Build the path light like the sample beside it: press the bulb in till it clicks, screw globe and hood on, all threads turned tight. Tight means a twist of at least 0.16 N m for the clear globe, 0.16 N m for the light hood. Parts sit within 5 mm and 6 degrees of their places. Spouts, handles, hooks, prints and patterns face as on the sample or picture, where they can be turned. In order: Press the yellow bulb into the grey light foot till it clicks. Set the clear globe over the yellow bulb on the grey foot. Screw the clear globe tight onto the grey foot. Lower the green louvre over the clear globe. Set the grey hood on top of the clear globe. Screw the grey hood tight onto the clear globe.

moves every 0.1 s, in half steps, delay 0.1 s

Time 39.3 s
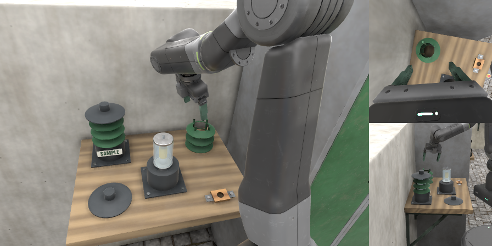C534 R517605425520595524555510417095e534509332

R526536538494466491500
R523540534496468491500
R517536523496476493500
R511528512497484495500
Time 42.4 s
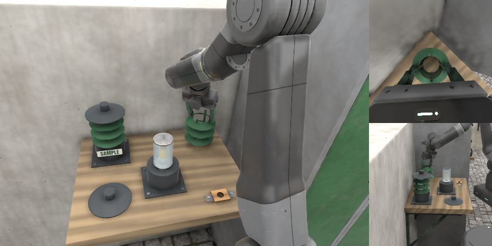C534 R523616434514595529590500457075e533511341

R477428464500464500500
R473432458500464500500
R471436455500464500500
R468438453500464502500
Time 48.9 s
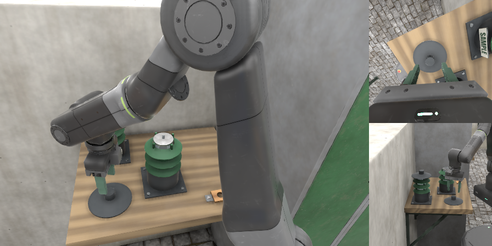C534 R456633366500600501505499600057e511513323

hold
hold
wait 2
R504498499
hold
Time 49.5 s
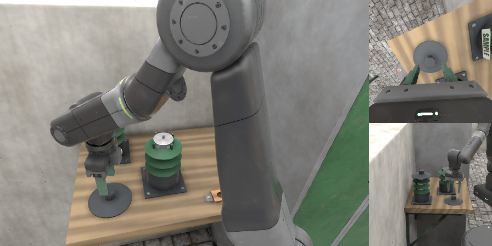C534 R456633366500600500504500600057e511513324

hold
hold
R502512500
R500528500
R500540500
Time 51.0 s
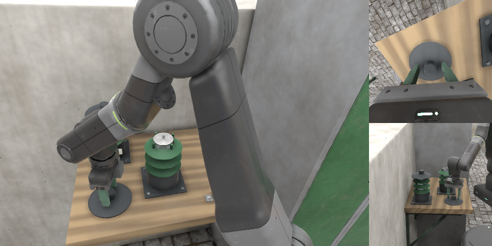C534 R456645366500600500504500600057e504517327

R502500500500500500460
R502500500500500500469
hold
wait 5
R502480500500488500500
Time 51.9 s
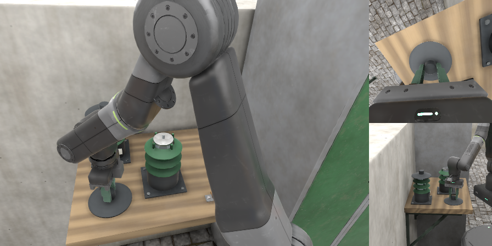C534 R456645366500600500504500600030e504517327

R502456500500476500500
R504426501500470502500
R509406502500466500500
R514398507500466500500
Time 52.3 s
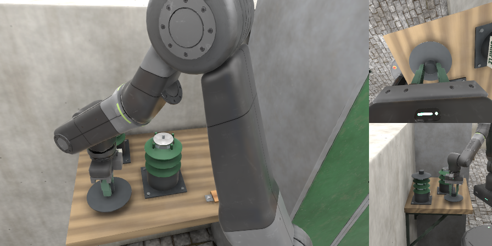C534 R456636366500600500489500599030e510514325

R518400511500466500500
R527402513500466500500
R534404518500464500500
R542408524500466500500
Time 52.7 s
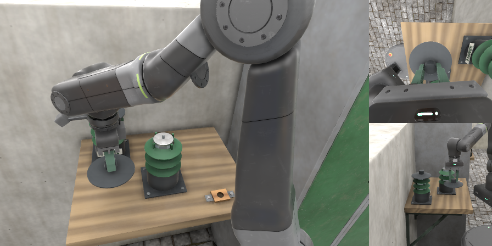C534 R460614368500600500463500593030e523509319

R549416529502466500500
R560426533502466500500
R571438539500466500500
R578456544500466500500
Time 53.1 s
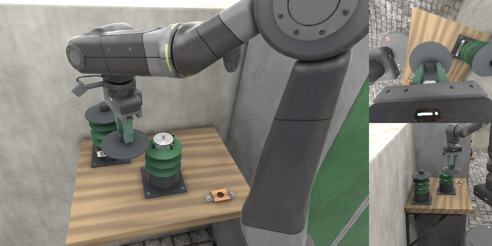C534 R471595375500600500439500579030e535506316

R581478547500466500500
R574508543500464498500
R560530535502466498500
R537536521502474500500
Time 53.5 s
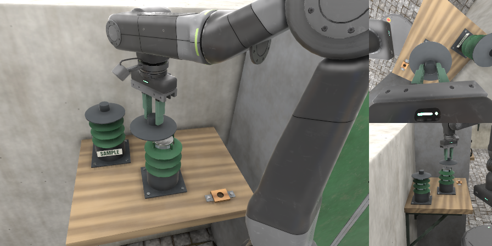C534 R488591384500600499420500560030e541505314

R514532507500484500500
R502518500500492500500
hold
hold
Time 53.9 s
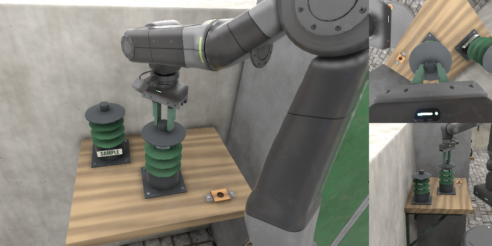C534 R493597387500600500413500548030e541505316

hold
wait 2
R500500500
R500500498
hold
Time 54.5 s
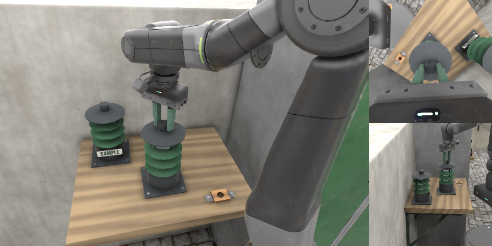C534 R492597387500600500413500548030e541505316

hold
hold
R500506500
R500514500
R502516500
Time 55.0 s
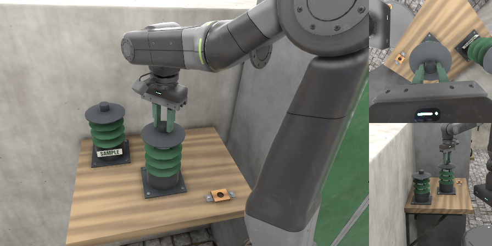C534 R492599387500600500413500548030e540505316

R502514500
R500508500
hold
hold
R502502500500544500500
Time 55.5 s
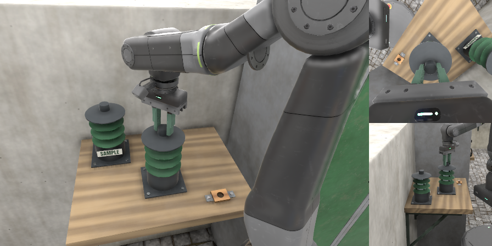C534 R492601387500600500413500548030e540505317

R502502500500588500500
R502502500500602500500
R502502500500604500500
R502502500500604500500
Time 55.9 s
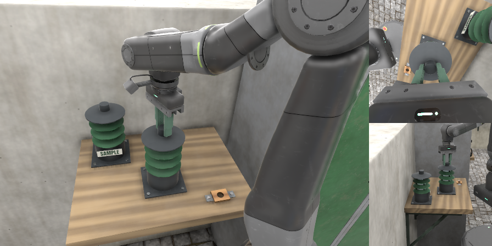C534 R492601387500600500448500586030e540505317

R502502498500604500500
R502500498500604500500
R502500498500604500500
R502500498500604500500
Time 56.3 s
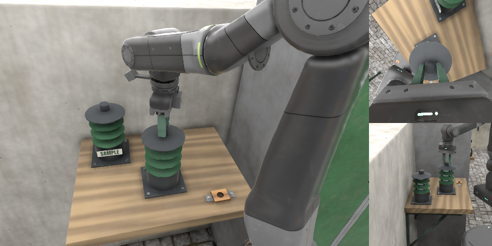C534 R492601387500600500525500597030e540505317

R502500498500602500500
R502500498500602500500
R502500498500602500500
R500500498500602500500
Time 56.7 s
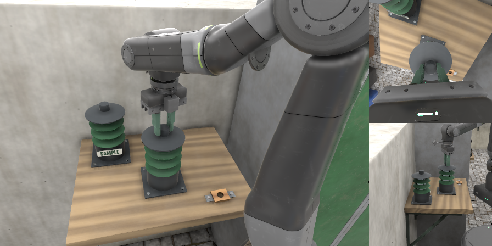C534 R492601387500600500587500550030e540505317

R500500498500602500500
R500500500500602500500
R500500500500602500500
R500500498500604500500
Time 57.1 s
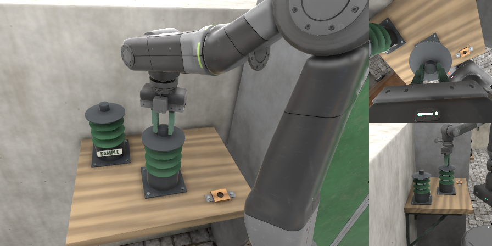C534 R492601387500600500597500474030e540505317

R500500500500604500500
R500500500500602500500
R500500500500602500500
R500500500500602500500
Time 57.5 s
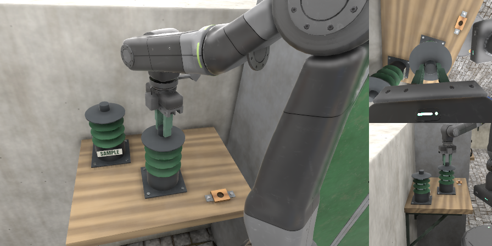C534 R492601387500600500549500413030e539505317

R500498500500602500500
R500498500500602500500
R500500500500596500511
R500500500500560500500
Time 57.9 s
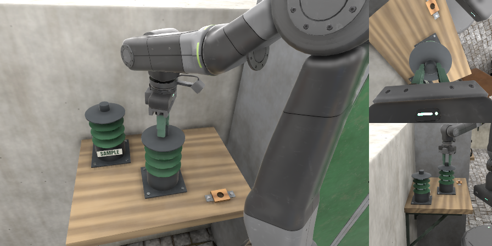C534 R492601387500600500473500404030e539505317

hold
hold
R502500498500492500500
R502500498500456500500
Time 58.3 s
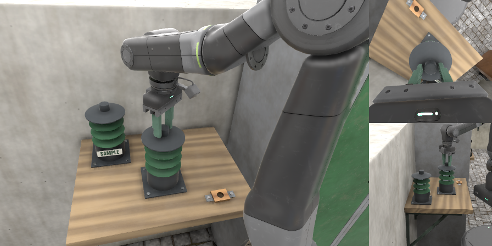C534 R492601387500600500449500414041e539505317

R502498500500416500500
R502498500500398500500
R500500500500394500500
R500500498500394500500
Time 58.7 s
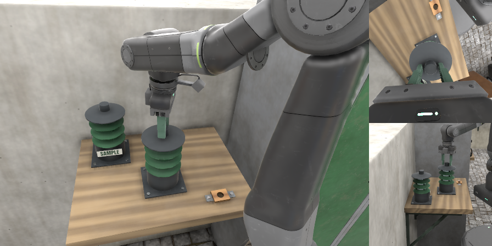C534 R492601387500600500500500400041e539505317

R500500498500394500500
R502498500500396500500
R502498500500396500500
R502500500500394500500
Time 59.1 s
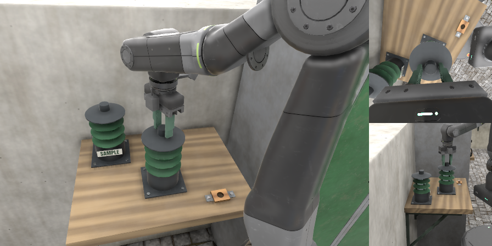C534 R492601387500600500572500431041e539505317

R500500498500394500500
R500500498500396500500
R502498500500396500500
R502498500500394500500
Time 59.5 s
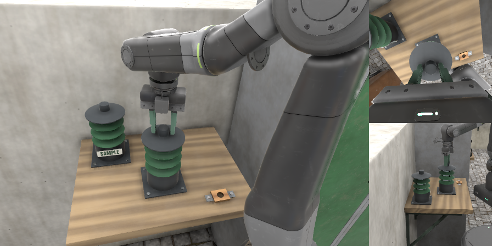C534 R492601387500600500600500504041e540505317

R500500500500394500500
R500500498500396500500
R502500498500396500500
R502498500500394500500
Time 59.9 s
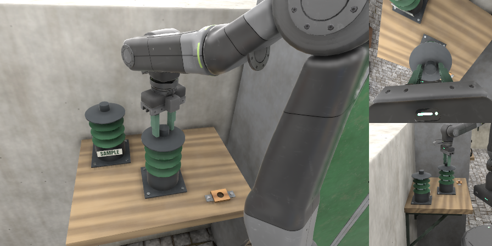C534 R492601387500600500566500575041e540505317

R500498500500394500500
R500500500500394500500
R502500500502396500500
R502500500502396500500
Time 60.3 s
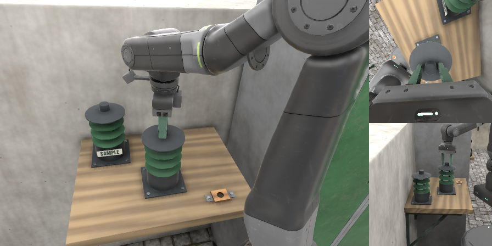C534 R492601387500600500490500600041e540505317

R500498498500394500500
R500500498500394500500
R502500500500402500500
R502498500500440500500
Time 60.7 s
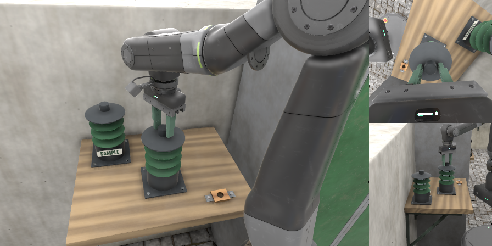C534 R492601387500600500421500562041e540505317

R500498500500480500500
hold
hold
R502500498500500500460
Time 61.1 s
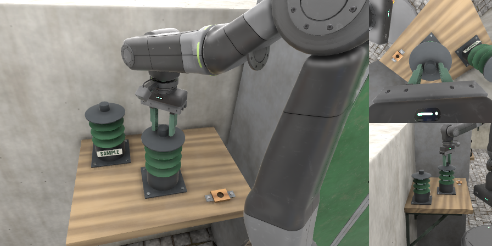C534 R492601387500600500408500539041e539505317

hold
hold
hold
hold
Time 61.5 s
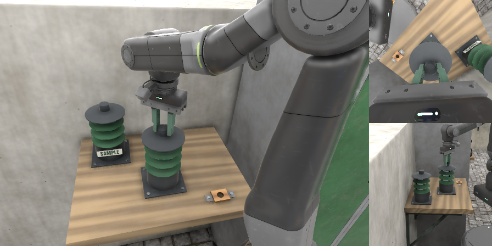C534 R492601387500600500408500538031e540505317

hold
R502500500500508500500
R502500500500546500500
R502500500500586500500
R502500500500602500500
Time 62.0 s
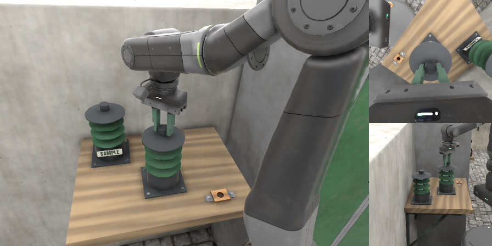C534 R492601387500600500415500552030e540505317

R502500500500604500500
R502500500500604500500
R502500500500604500500
R502500500500604500500
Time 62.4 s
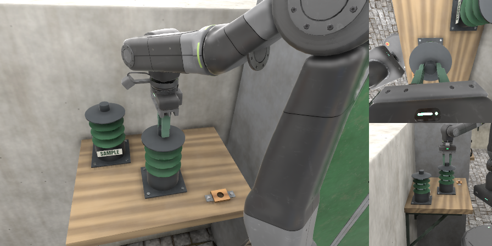C534 R492601387500600500478500597030e540505317

R502500500500606500500
R502500500500606500500
R502500498500604500500
R502500498500604500500
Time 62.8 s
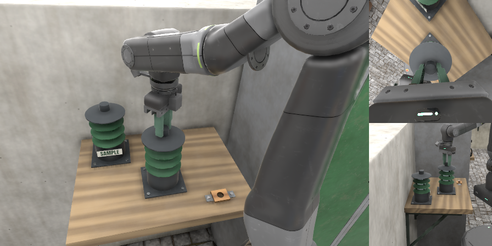C534 R492601387500600500555500583030e540505317

R502500498500606500500
R502500498500606500500
R502500498500604500500
R502500498500604500500
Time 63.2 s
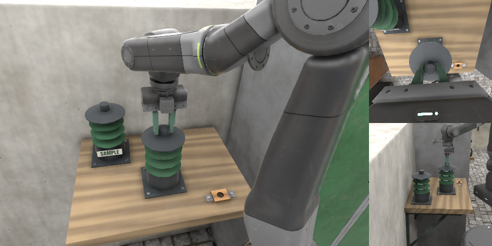C534 R492601387500600500598500517030e540505317

R502500498500604500500
R502500498500604500500
R502500498500606500500
R500500498500606500500
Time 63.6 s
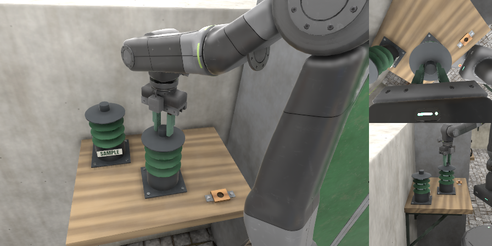C534 R492602387500600500581500441030e540505317

R500500498500604500500
R500500498500604500500
R500500498500604500500
R500500500500604502500
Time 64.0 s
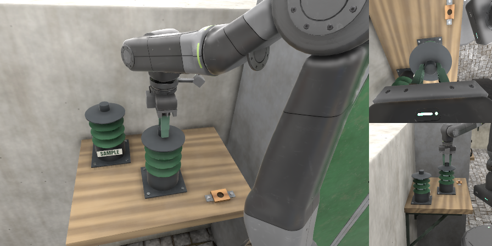C534 R492602387500600500513500401030e539505317

R500500500500598502510
R500500500500562500500
hold
hold
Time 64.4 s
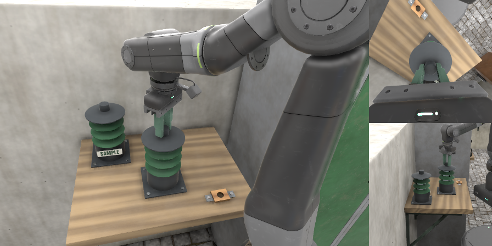C534 R492602387500600500449500414039e539505317

R502498498500492500500
R502498498500454500500
R500500500500414502500
R500500500500398502500
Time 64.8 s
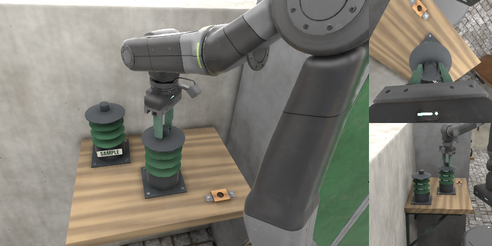C534 R492602387500600500462500408040e539505317

R502498500500396500500
R502498500500396500500
R500500500500396500500
R500500498502394500500
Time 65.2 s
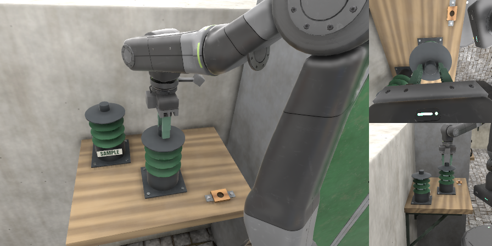C534 R492601387500600500539500408040e540505317

R500500498500394500500
R502498498500394500500
R502500500500396500500
R502500500500396500500
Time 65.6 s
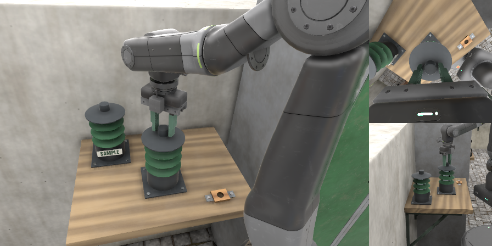C534 R492602387500600500594500465040e540505317

R500500500500394500500
R500498500500394500500
R500498500500396500500
R500500498500396500500
